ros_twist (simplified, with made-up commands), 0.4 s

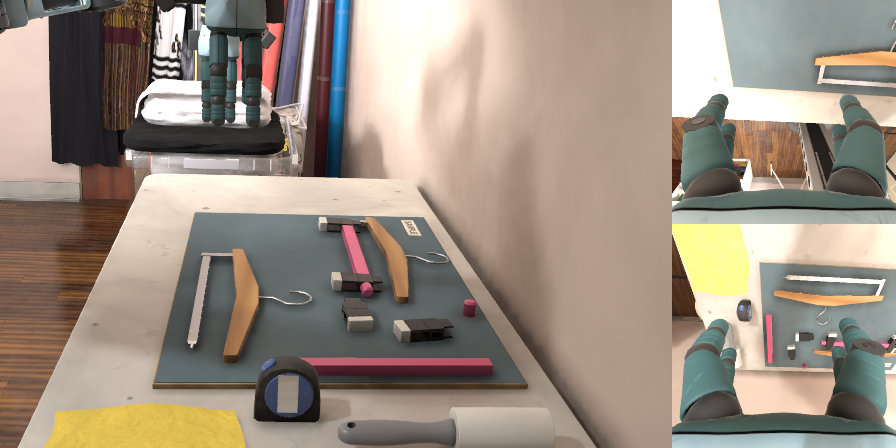R 463 -181 324, 0 0 -100, 0 100 0, 112, tips 19 -66 131, 19 66 131, -19 66 131, -19 -66 131. L 449 245 242, 0 0 -100, 0 -100 0, 112, tips 19 66 131, 19 -66 131, -19 -66 131, -19 66 131. Base. Camera 436 -1122 491, 15 94 -31, 99 -14 5

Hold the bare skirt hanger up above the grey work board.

right_twist: {linear: {x: -0.001, y: 0.001, z: 0.001}, angular: {x: 0.00, y: 0.00, z: 0.00}}
right_gripper: {position: 0.112}
right_thumb: {thumb_x: 0.000, thumb_y: 0.000, thumb_z: 0.000}
right_index: {index_x: 0.000, index_y: 0.000, index_z: 0.000}
right_middle: {middle_x: 0.000, middle_y: 0.000, middle_z: 0.000}
right_ring: {ring_x: 0.000, ring_y: 0.000, ring_z: 0.000}
left_twist: {linear: {x: 0.000, y: 0.001, z: -0.001}, angular: {x: 0.00, y: 0.00, z: 0.00}}
left_gripper: {position: 0.112}
left_thumb: {thumb_x: 0.000, thumb_y: 0.000, thumb_z: 0.000}
left_index: {index_x: 0.000, index_y: 0.000, index_z: 0.000}
left_middle: {middle_x: 0.000, middle_y: 0.000, middle_z: 0.000}
left_ring: {ring_x: 0.000, ring_y: 0.000, ring_z: 0.000}
cmd_vel: {linear: {x: 0.092, y: 0.027}, angular: {z: 0.550}}
